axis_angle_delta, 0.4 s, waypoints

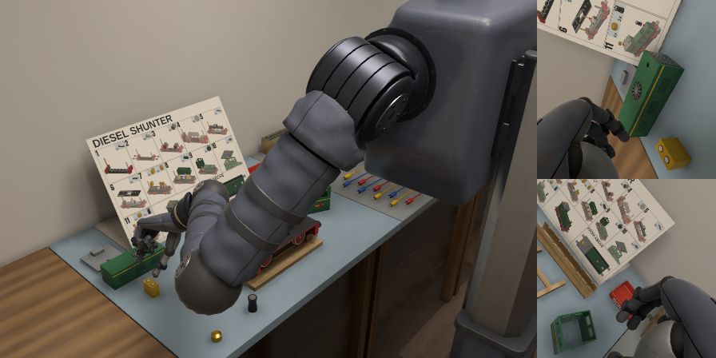R 439 -299 262, 0 0 -100, 94 34 0, 32, tips 15 23 124, 24 70 125, 6 70 125, -10 40 66, -21 39 60. L 525 264 81, 5 56 -83, -100 9 0, 30, tips 15 -15 124, 15 -78 126, 6 -43 75, -10 -40 66, -21 -39 60. Base. Camera -257 766 774, 58 -66 -48, -75 -66 0

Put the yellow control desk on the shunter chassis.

right position: 0.0 0.0 0.0; gripper: 3.2; thumb: 0.0 -0.1 0.0; index: 0.0 -0.1 0.0; middle: 0.0 0.0 0.0; ring: 0.0 0.0 0.0; little: -0.1 0.0 -0.1
left position: 0.0 -0.2 -5.3; rotation: 0.52 -0.07 0.85 3.6; gripper: 3.1; thumb: 0.0 0.0 0.0; index: 0.0 0.1 0.0; middle: 0.0 0.0 0.0; ring: -0.1 0.0 0.0; little: 0.1 0.0 -0.1
base: 0.0 0.0 0.0
